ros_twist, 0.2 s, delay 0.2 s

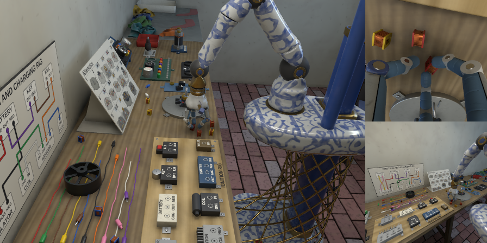R 432 27 30, -1 0 -100, 93 -36 -1, 22, tips 0 -20 144, 16 9 144, -16 9 144. Base. Camera 533 1188 743, -4 -86 -52, -100 1 5

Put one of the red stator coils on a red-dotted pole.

twist: {linear: {x: 0.000, y: 0.000, z: 0.000}, angular: {x: 0.00, y: 0.00, z: 0.00}}
gripper: {position: 0.010}
thumb: {thumb_x: 0.000, thumb_y: 0.017, thumb_z: 0.002}
index: {index_x: -0.006, index_y: 0.000, index_z: 0.006}
middle: {middle_x: 0.006, middle_y: 0.001, middle_z: 0.006}
cmd_vel: {linear: {x: 0.000, y: 0.000}, angular: {z: 0.00}}
